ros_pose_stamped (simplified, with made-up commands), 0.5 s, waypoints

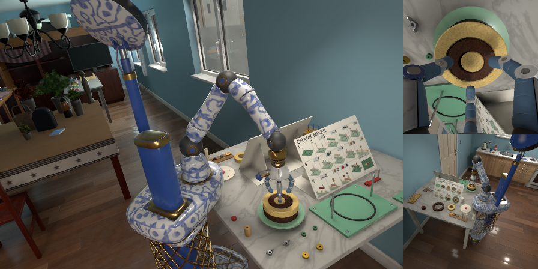R 107 -400 129, 1 -1 -100, 94 35 0, 65, tips 0 -40 146, 35 20 146, -36 20 146. Base. Camera -786 -729 876, 72 56 -41, 55 -82 -16
pose: {position: {x: 0.1070, y: -0.4001, z: 0.1293}, orientation: {x: 0.572, y: 0.820, z: -0.002, w: 0.006}}
gripper: {position: 0.0650}
thumb: {thumb_x: 0.0000, thumb_y: -0.0404, thumb_z: 0.1464}
index: {index_x: 0.0349, index_y: 0.0202, index_z: 0.1463}
middle: {middle_x: -0.0356, middle_y: 0.0199, middle_z: 0.1464}
base: {forward: 0.0000, left: 0.0000, turn_left: 0.000}

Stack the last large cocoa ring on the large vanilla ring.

pose: {position: {x: 0.1525, y: -0.3542, z: 0.2181}, orientation: {x: 0.571, y: 0.821, z: 0.000, w: 0.003}}
gripper: {position: 0.1331}
thumb: {thumb_x: 0.0000, thumb_y: -0.0763, thumb_z: 0.1466}
index: {index_x: 0.0662, index_y: 0.0381, index_z: 0.1466}
middle: {middle_x: -0.0675, middle_y: 0.0391, middle_z: 0.1468}
base: {forward: 0.0000, left: -0.0001, turn_left: 0.000}
